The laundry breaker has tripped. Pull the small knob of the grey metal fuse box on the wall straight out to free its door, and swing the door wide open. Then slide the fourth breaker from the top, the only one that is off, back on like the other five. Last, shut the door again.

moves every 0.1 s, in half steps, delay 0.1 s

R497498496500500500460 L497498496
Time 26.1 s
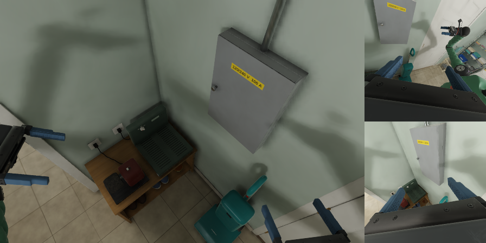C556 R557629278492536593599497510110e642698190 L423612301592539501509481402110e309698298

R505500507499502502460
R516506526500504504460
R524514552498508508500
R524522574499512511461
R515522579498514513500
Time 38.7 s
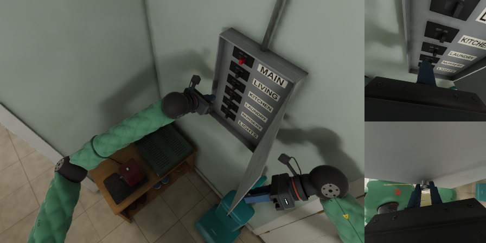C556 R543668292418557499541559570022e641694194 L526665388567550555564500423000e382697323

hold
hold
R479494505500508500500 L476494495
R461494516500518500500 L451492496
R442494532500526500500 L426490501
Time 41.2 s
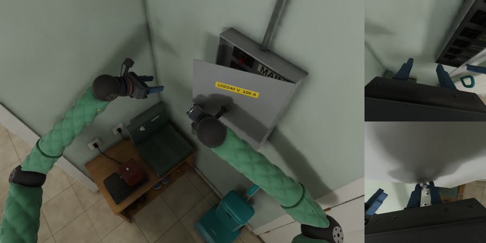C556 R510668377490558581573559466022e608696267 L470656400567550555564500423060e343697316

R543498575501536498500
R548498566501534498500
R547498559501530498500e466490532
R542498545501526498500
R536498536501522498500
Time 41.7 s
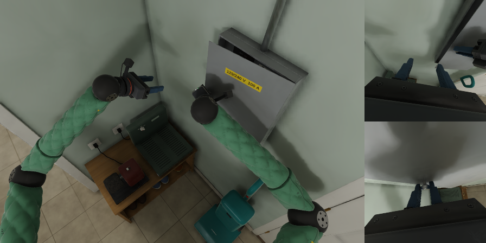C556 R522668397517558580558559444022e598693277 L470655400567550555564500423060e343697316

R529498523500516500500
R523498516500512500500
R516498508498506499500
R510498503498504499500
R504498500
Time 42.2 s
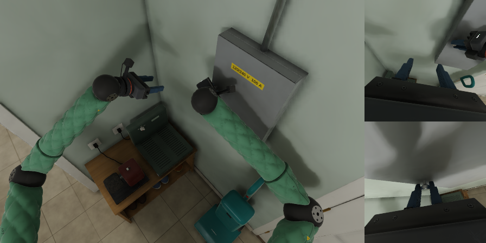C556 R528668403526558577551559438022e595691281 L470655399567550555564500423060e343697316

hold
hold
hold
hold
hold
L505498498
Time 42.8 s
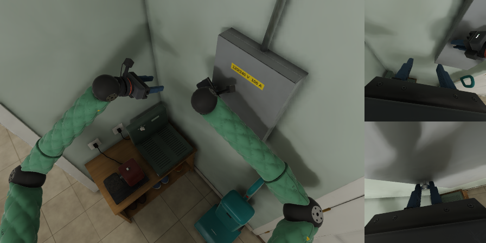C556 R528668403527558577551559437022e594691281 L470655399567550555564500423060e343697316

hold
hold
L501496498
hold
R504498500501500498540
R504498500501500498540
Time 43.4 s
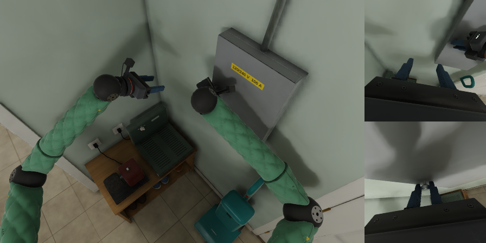C556 R528668403527558577551559437022e594691281 L471655400567550555564500423060e344697316

R504498497500500500540
R496498494500500500525
R493496492
R484490483
R470484470
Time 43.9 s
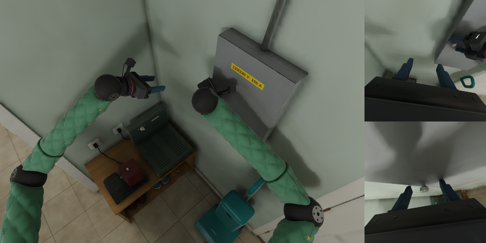C556 R529668403528558577551559437070e594691281 L472656400567550555564500423060e344697316

R454476457
R442472449
R436470448
R438472454e477474520
R449476464e488458512
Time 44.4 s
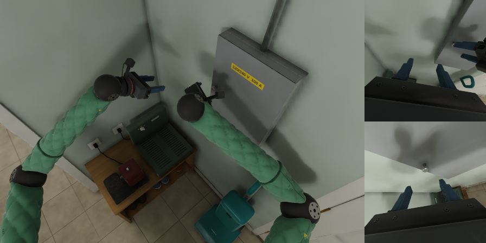C556 R516663391528558577551559437070e591689283 L471655400567550555564500423060e344697316

R460478472e488464510
R476486481
hold
hold
hold
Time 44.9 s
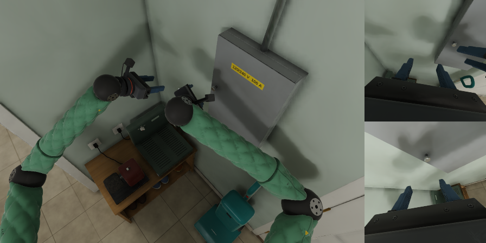C556 R509660387528558577551559437070e590681285 L471655400567550555564500423060e344697316

hold
hold
R497494496
R494494495
hold
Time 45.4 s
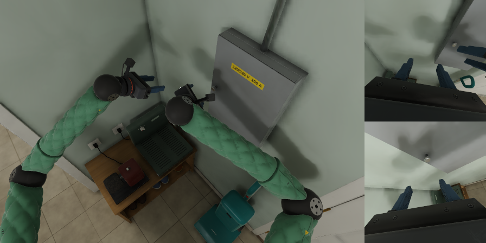C556 R509659387528558577551559437070e590681285 L471655400567550555564500423060e344697316

hold
hold
hold
hold
hold
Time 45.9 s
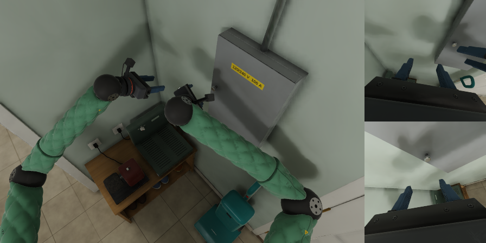C556 R508659387528558577551559437070e590681285 L471655400567550555564500423060e344697316

hold
hold
hold
hold
hold
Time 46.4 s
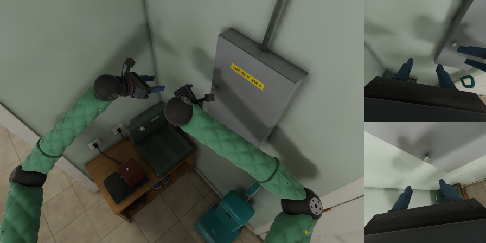C556 R508659387528558577551559437070e590681285 L471655400567550555564500423060e344697316

done
